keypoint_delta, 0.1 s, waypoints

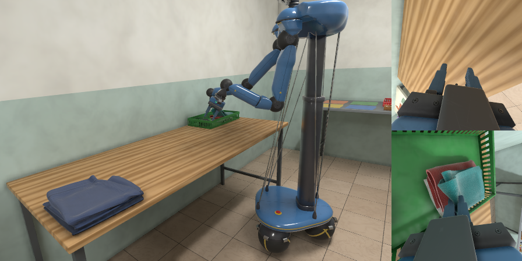R 183 388 2157, 30 79 53, 55 -60 58, 10. L 73 304 1476, -48 87 12, 84 49 -21, 44. Base. Camera 505, -1 26 97, 100 5 0

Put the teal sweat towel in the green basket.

R490528487501496509496501503 L499500501503500499502502500 B500500500
